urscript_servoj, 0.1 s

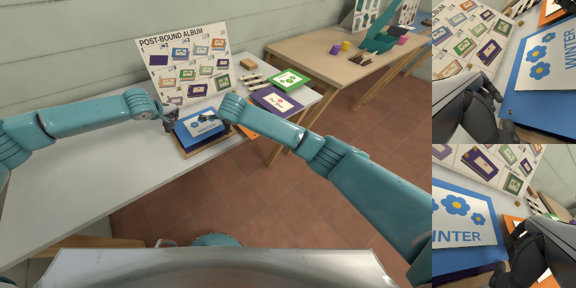R joints 65 14 -67 92 19 -93 75, 566 -48 869, 3 1 -100, 98 -21 2, 17, tips 15 24 106, 17 69 107, 6 45 62. L joints 81 44 -88 100 44 -58 56, 578 180 869, 3 1 -100, -98 21 -3, 21, tips 15 -21 107, 17 -71 108, 6 -44 67. Torso joints 277. Base. Head 0 54. Camera 153 0 1322, 58 0 -81, 0 -100 0
servoj([1.1267, 0.2412, -1.1714, 1.6035, 0.3325, -1.6230, 1.3053]) # right
rq_move(209) # right
set_thumb([0.015, 0.024, 0.106]) # right
set_index([0.017, 0.069, 0.107]) # right
set_middle([0.006, 0.045, 0.062]) # right
servoj([1.4143, 0.7687, -1.5306, 1.7529, 0.7614, -1.0140, 0.9722]) # left
rq_move(198) # left
set_thumb([0.015, -0.021, 0.107]) # left
set_index([0.017, -0.071, 0.108]) # left
set_middle([0.006, -0.044, 0.067]) # left
set_torso([0.277])
set_base([0.000, 0.000, 0.0000])
set_head([0.0013, 0.9480])

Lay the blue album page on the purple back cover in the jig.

servoj([1.1253, 0.2382, -1.1731, 1.6000, 0.3295, -1.6212, 1.3078]) # right
rq_move(247) # right
set_thumb([0.017, 0.030, 0.105]) # right
set_index([0.018, 0.064, 0.105]) # right
set_middle([0.006, 0.045, 0.063]) # right
servoj([1.4118, 0.7635, -1.5307, 1.7510, 0.7572, -1.0143, 0.9764]) # left
rq_move(238) # left
set_thumb([0.017, -0.025, 0.106]) # left
set_index([0.017, -0.068, 0.107]) # left
set_middle([0.006, -0.045, 0.067]) # left
set_base([0.000, 0.000, 0.0001])
